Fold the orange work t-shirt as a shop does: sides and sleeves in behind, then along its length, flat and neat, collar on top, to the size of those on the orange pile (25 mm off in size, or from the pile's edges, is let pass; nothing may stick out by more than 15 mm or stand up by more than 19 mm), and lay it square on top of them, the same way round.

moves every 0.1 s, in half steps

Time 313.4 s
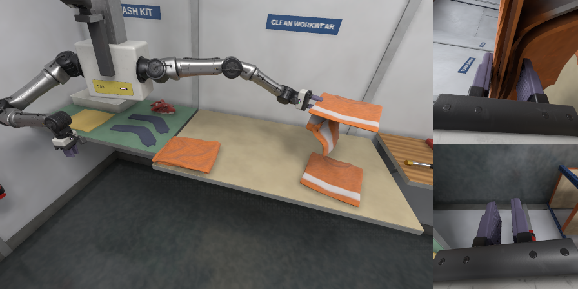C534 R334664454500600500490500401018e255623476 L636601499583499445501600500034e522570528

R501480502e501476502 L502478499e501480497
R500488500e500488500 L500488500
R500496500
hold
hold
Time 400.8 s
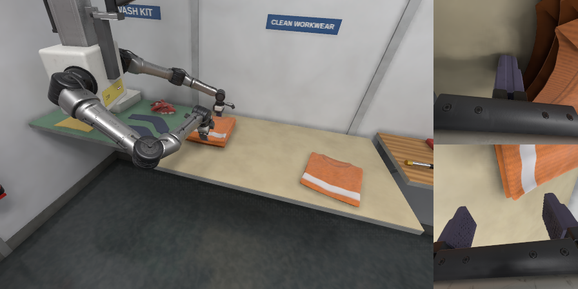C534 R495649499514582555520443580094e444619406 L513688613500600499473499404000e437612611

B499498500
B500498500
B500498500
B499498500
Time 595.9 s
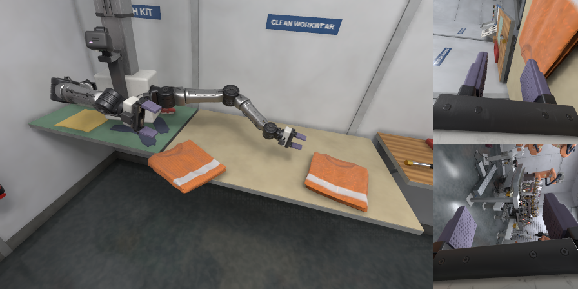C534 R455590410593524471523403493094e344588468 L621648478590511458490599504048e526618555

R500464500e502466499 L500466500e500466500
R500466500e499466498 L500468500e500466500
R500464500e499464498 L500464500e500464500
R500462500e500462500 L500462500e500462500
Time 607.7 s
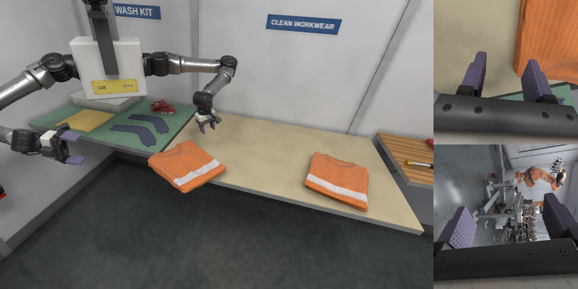C534 R385619405598517501517402500094e263607435 L496645496515598510416518448051e519579564

L492500477498510501500 B508493524
L490500478500510500500 B508494523
L494500478500510500500 B509494523
L498500477500510500500 B509493524
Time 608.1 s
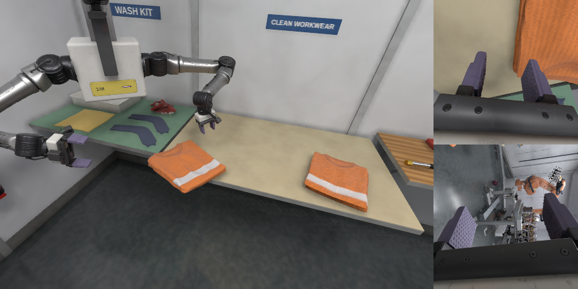C534 R393619402598517508517401501094e269607423 L496645496515598509416518448051e517580566

L494500478500508500500 B508493525
L492500477500510500500 B508493525
L494500478500510500500 B508492525
L497500475500510500500e508494474 B508492525
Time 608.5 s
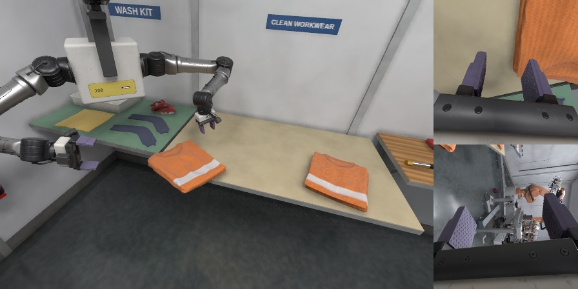C534 R402619400597517515517402503094e276607412 L495645496515598509416518448051e513582567

L495500476500510500500e506496475 B509492525
L498498477500510500500 B509492525
L496500478500510500500 B508492525
L495500476500510500500 B507491525
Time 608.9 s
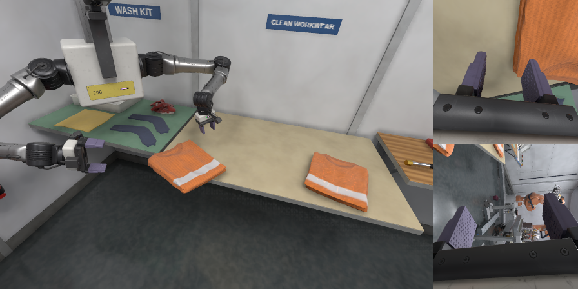C534 R410619398596517523517402504094e284607400 L495645496515598509416518448051e510581568

L496500478500510500500 B507491525
L498500477500510500500 B508492525
R502500499 L502500475500510500500 B508491526
L500500476500510500500 B507490526
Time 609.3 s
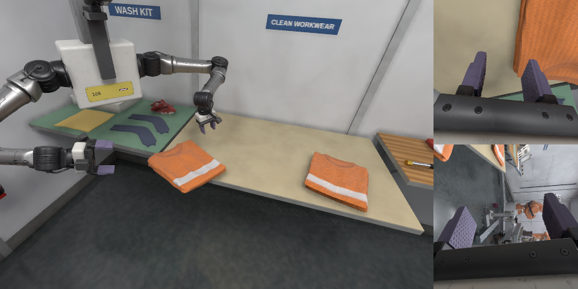C534 R417619397594517529516401505094e292607389 L496645496515598510416518448051e506582569

R498502501501500502500 L495502476498510501500 B507491525
L497500475498510501500 B507491525
R502498499 L504498474500510500500 B506491525
L500500476500510500500 B506491525
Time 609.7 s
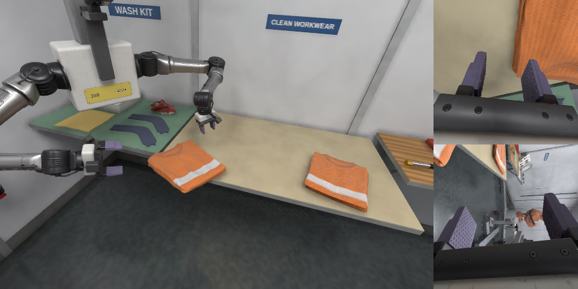C534 R425619396591518537517402506094e301607379 L496645496515598509416518448051e502583570

L498502477500510500500 B506490525
L502500475500510500500 B506490525
L502500475500510500500 B506490525
L504498474500510500500 B505490524
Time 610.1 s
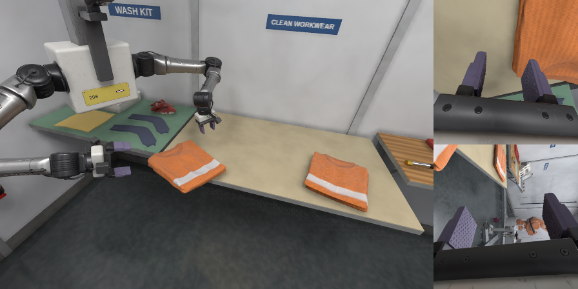C534 R432619396588518544516402508094e309607370 L495645496515598509416518448051e497583571

L503500477500508500500 B505491524
L502500475500510500500 B505491524
L504500476499510498500 B505490524
L502500475500510500500 B504490523
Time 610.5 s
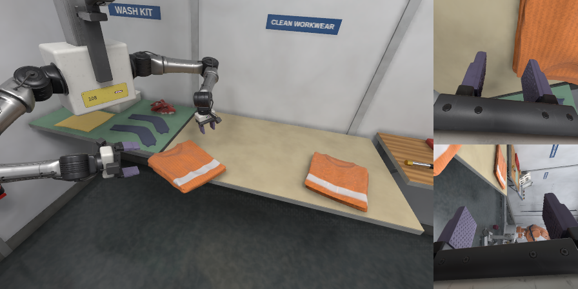C534 R439619398584518550516402509094e318607362 L495645496515598509416518448051e493584572

L502500475500508500500 B504491523
L503500477500508500500 B504491523
L507500477500510500500 B504491523
L504500476500510500500e509492476 B504491522
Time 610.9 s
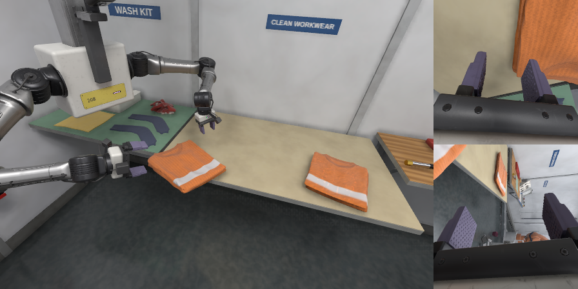C534 R445619399581518556515402510094e327607355 L495646496515598509416518448051e488585572

L504500474500508500500e509496476 B503491522
L504500476500508500500e508500479 B503491522
L505500478500508500500 B503491522
L507498477500508500500 B502492521
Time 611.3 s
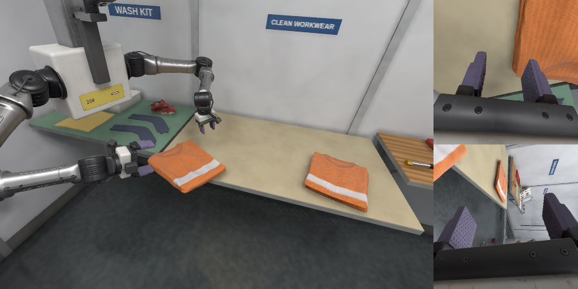C534 R450619401577518562514402511094e335607349 L495645496515598509417518448051e484584571

L504500476500508500500 B502492520
L503500479500508500500 B502492520
L505500478500508500500 B502492520
R500500500 L505500478500508500500 B502492519
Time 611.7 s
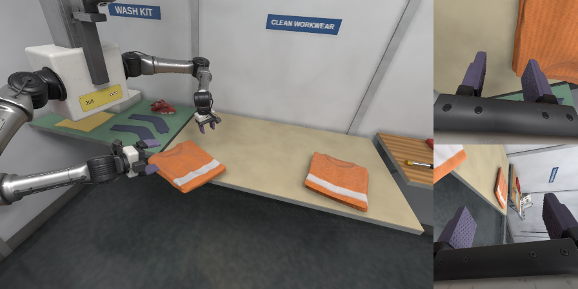C534 R454619404573518566514402512094e343607344 L495645496515598509417518448051e479584571

L506500480500508500500 B502492518
L506500480500508500500 B502493518
L506500480500506500500 B501493518
L506500480500506500500 B501493517
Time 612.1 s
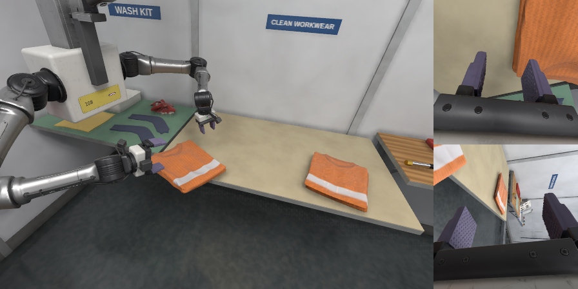C534 R458619406569518570513402512094e350607341 L495645496515598510417518448051e476585571

L502502481500506500500 B501494517
L506500480499506498500 B501494516
L505500482500506500500 B501494515
L507500481500506500500 B500494515
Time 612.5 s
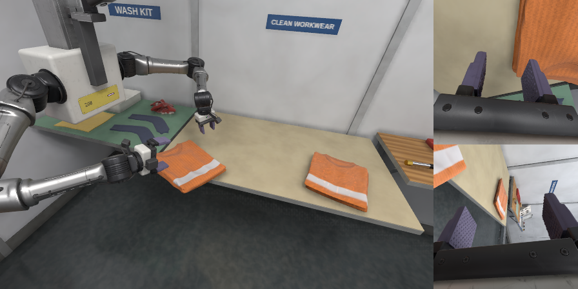C534 R461619408566518573512402513094e357607338 L495645496515598510417518448051e472585570

L505500482500506500500 B500495515
L503500483500506500500 B501495514
L506498484500506500500 B501495513
L506498484 B500495512
